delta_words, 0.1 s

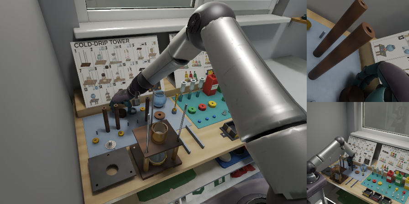R -124 550 601, -2 99 14, -100 -3 8, 46, tips 15 15 125, 24 76 125, 6 75 126, -9 40 65, -21 39 60. Base. Camera 1383, 4 63 78, 100 -6 0

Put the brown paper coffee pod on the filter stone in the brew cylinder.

R right 0 close 9t500504500i500495500m500494500r500500500l499500499 B500500500
